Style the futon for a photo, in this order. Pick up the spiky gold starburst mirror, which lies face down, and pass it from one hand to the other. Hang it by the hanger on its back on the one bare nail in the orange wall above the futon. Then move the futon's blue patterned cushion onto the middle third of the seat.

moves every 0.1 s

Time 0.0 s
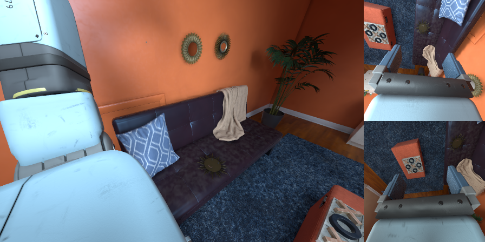C531 R571459283500600500445500584094e563448190 L509457377500600500445500583094e430457336

hold
R500502500 L500502500
R500507500e500507500 L500507500e500507500
R500513500e500515500 L500513500e501514500
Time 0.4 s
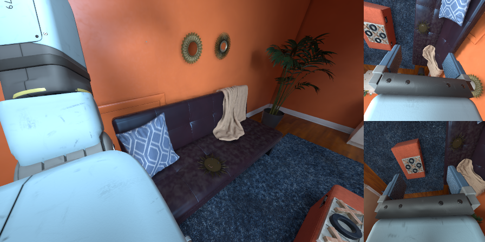C531 R571459283500600500445500584094e563446190 L509457377500600500445500583094e430456337

R500519500e500520500 L500519500e500519500
R500525500e501520499 L500524500e498521501
R500526500e502520498 L500526500e497522501
R500522500e501520499 L500523500e499521501
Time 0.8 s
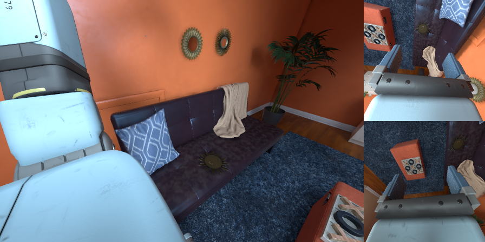C531 R571461283500600500445500584094e563446189 L509459377500600500445500583094e429457337

R500520500e500520500 L500520500e500520500
R500519500e500520501 L500519500e501520500
R500519500e500520501 L500519500e501520500
R500519500e500520501 L500519500e501520500
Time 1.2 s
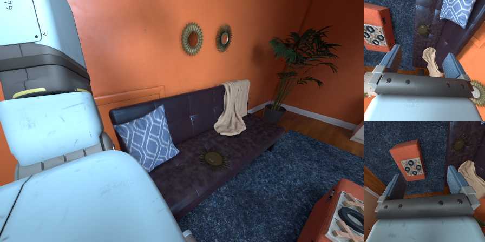C531 R571461283500600500445500584094e563446189 L509459377500600500445500583094e429457337

R500520500e500520500 L500520500e500520500
R500521500e500520500 L500521500e500520500
R500520500e500520500 L500520500e500520500
R500519500e499520501 L500519500e501520500
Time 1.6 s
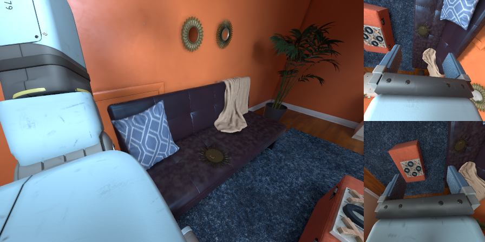C531 R571461283500600500445500584094e563446189 L509459377500600500445500583094e429457337

R500516500e499520502 L500517500e502519499
R500512500e498518503 L500512500e504516498
Re499510502 L500505500e503508499
hold
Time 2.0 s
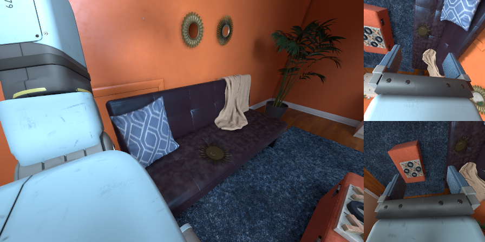C531 R571459283500600500445500584094e562448190 L509457377500600500445500583094e430457336

hold
hold
hold
hold
L500502502
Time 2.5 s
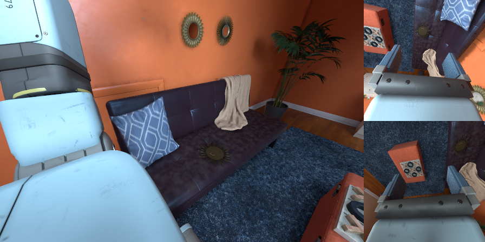C531 R571459283500600500445500584094e563448190 L509457377500600500445500583094e430457336

L499505506501501499500
L498509512502502498500
L497512516502503498500e494504505
L497516520502504498500e494505505
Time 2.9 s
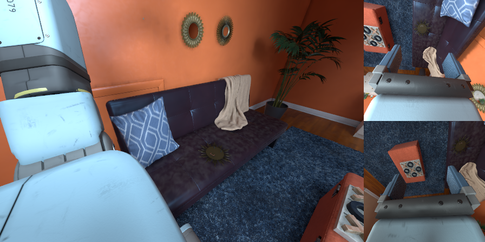C531 R571459283500600500445500584094e563448190 L508461383503600503448499585094e428459338

L497520524503504497500e492507507
L496524529505505496500e489510509
L495528533506507496500e488512511
L494532536506508496500e487514513
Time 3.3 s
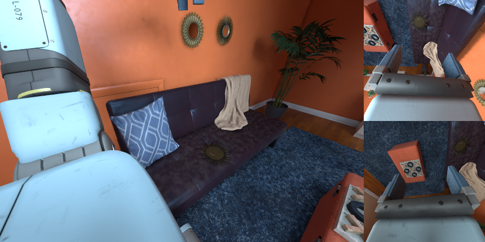C531 R571459283500600500445500584094e563448190 L507472397509599509456496590094e424463342

L493537538507510497500e485515514
L493542540508511497500e484517514
L493547541509513497500e483520515
L493551541511515497500e482523516
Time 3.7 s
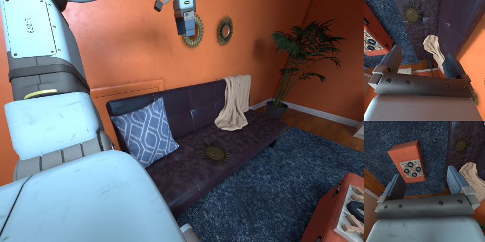C531 R571459283500600500445500584094e563448190 L504492415516597519473486595094e418471349

L493556540512517498500e482525516
L494561538512519499500e482528517
L497566534513521499500e482530517
L500570530514523499500e483532517
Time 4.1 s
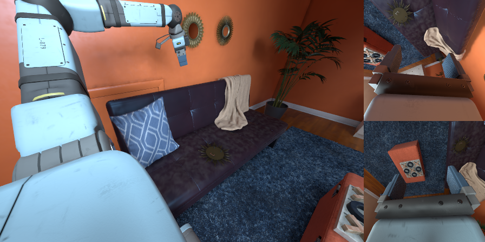C531 R571459283500600500445500584094e563447190 L502520431526591531502468595094e410483357

L503573523515526499500e483535517
L507575515516528499500e484538517
L512572508518528498500e485540516
L518565503520528495500e486542515
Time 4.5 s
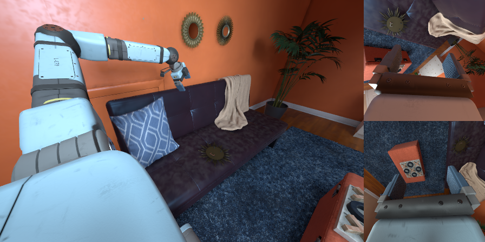C531 R571459283500600500445500584094e563448190 L506552437544581538537445575094e403499364

L524555497521527493500e488543514
L529549490523527491500e490544513
L532541486526527489500e492546512
L527529493528524490500e494545510
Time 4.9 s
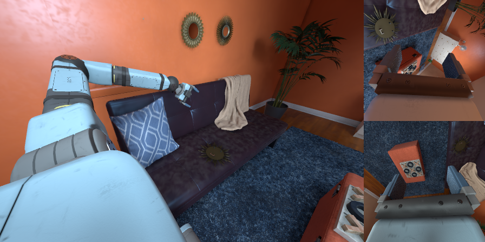C531 R571459283500600500445500584094e563448190 L519572433570558541550419530094e399519370

L520518504529519492500e496542508
L517512508529516493500
L517512504529516494500
L517516500529517496500
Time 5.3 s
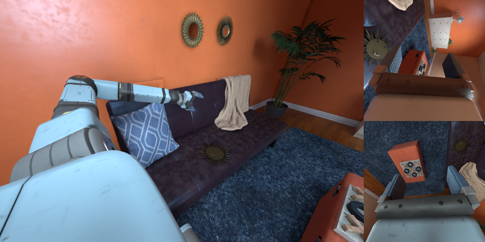C531 R571459283500600500445500584094e563448190 L526578435586532540542412479094e399536374

L515522499531516501500
L513527499532515505500
L515530495533516506500
L519533491532518508500
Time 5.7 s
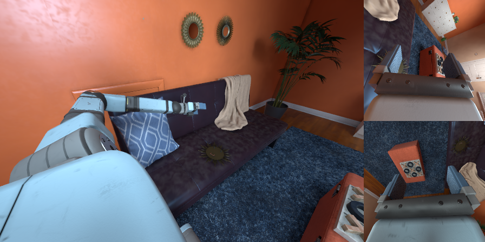C531 R571459283500600500445500584094e563448190 L533591432593520530535438430094e403552376

L522536486532519509500
L523538480532520509500e520526507
L524540476532521509500e521522507
L525539474532523509500
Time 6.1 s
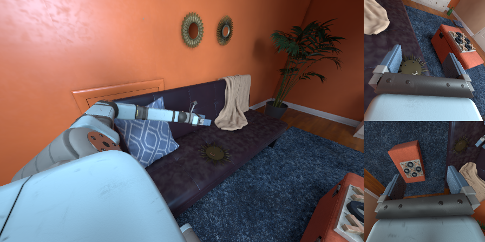C531 R571459283500600500445500584094e563447190 L544607423597523509513485402094e411564379

L524541472530524509500
L523542471529524509500
L521542470529525509500
L519541471529526510500
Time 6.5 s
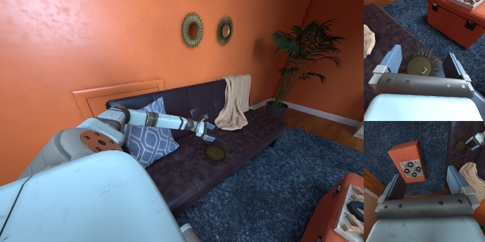C531 R571459283500600500445500584094e563448190 L553623412593534489480524405094e423573382

L517540473528526510500
L515538476527526509500
L512537479526525509500e528504505
L509535483525525510500
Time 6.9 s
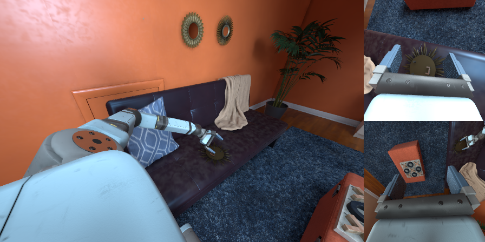C531 R571459283500600500445500584094e563448190 L560643400577558472438555444094e435577384

L507531487524525510500
L505529490523524510500
L504526494522522509500
L504522498520522509500
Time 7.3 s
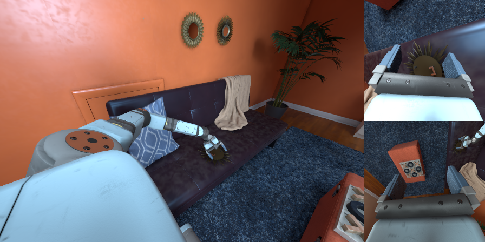C531 R571459283500600500445500584094e563448190 L562656396557577471418556491094e447578385

L502519502519522510500
L498516505519522511500e523493503
L494513509518522512500
L492509513516521513500
